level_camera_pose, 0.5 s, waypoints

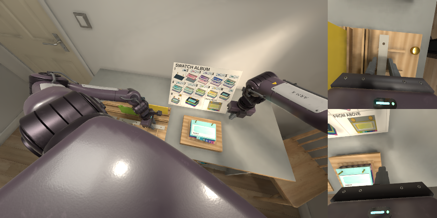R 384 599 314, 1 100 0, 98 0 -21, 0. L -71 721 319, 25 97 -6, -21 0 -98, 33. Base. Head 39 58. Camera 753, 0 85 53, 100 0 0
R596650329501600500598500479000 L482680330525597494479500402033 B500500500 E500500

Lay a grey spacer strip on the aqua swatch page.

R596650328 L482681330525597494480500402000 B501500500
